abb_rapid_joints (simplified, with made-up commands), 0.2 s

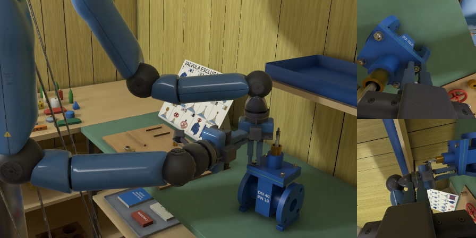R joints -7 -10 101 89 -40 2, 521 -16 1091, 68 73 0, 0 0 -100, 7. L joints -10 25 74 0 -97 -90, 588 122 962, 4 -1 -100, -98 18 -4, 12. Torso joints 820. Base. Camera 373 -938 1497, -1 93 -37, 100 1 2
T_ROB_R: MoveAbsJ [-7.2,-10.1,101.4,88.6,-39.9,1.7], v10, fine, tool0;
T_ROB_R: g_MoveTo 7.0;
T_ROB_L: MoveAbsJ [-10.3,25.0,74.2,0.2,-96.7,-90.1], v10, fine, tool0;
T_ROB_L: g_MoveTo 12.3;
Set_torso [820.2];
Set_base [0.0,0.0,0.0];

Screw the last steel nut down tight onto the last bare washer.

T_ROB_R: MoveAbsJ [-7.3,-10.2,101.5,88.6,-39.8,1.7], v10, fine, tool0;
T_ROB_R: g_MoveTo 8.5;
T_ROB_L: MoveAbsJ [-10.3,24.8,74.5,-0.1,-96.8,-118.7], v10, fine, tool0;
T_ROB_L: g_MoveTo 9.5;
